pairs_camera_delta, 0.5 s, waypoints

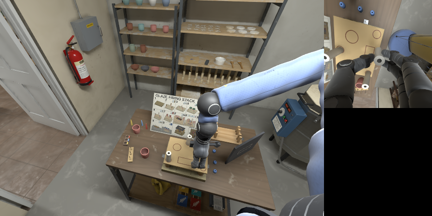R 175 267 742, 0 74 67, -7 67 -74, 14, tips 0 -19 176, 15 18 178, -15 17 178. Base. Camera 908, 0 -73 -68

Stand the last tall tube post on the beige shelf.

position x=+57 y=+10 z=+17 rotation rx=-0.4 ry=-1.7 rz=-2.2 grip=-13 thumb thumb_x=+0 thumb_y=+17 thumb_z=-7 index index_x=+0 index_y=-14 index_z=-5 middle middle_x=+0 middle_y=-14 middle_z=-5 | base forward=+0 left=+0 turn_left=+0.0
